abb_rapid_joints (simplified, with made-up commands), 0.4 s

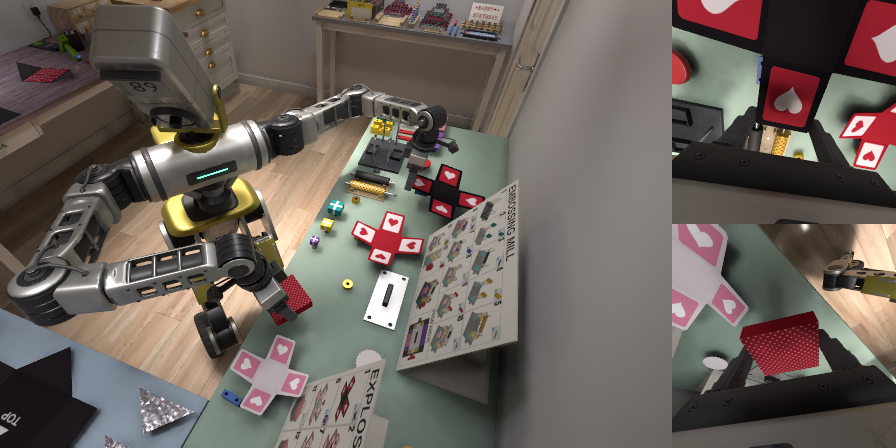R joints 98 23 -90 99 -77 75 -18, 416 17 100, -1 31 -95, -100 -5 -1, 86. L joints 100 111 -87 105 -88 107 -147, 228 548 91, -7 -4 -100, 62 -79 -1, 73. Torso joints 294. Base. Camera 820 -109 774, -58 38 -72, 52 85 2
T_ROB_R: MoveAbsJ [97.7,23.4,-89.8,99.0,-77.4,74.8,-17.9], v10, fine, tool0;
T_ROB_R: g_MoveTo 86.2;
T_ROB_L: MoveAbsJ [100.3,110.6,-87.0,104.7,-88.1,107.2,-147.4], v10, fine, tool0;
T_ROB_L: g_MoveTo 73.0;
Set_torso [294.2];
Set_base [0.0,0.0,0.0];

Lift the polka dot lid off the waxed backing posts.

T_ROB_R: MoveAbsJ [97.0,42.8,-88.4,113.5,-74.0,78.1,-29.1], v300, fine, tool0;
T_ROB_R: g_MoveTo 83.8;
T_ROB_L: MoveAbsJ [96.0,117.3,-80.1,125.0,-79.9,107.8,-133.3], v300, fine, tool0;
T_ROB_L: g_MoveTo 70.1;
Set_torso [296.7];
Set_base [-0.1,0.0,0.0];
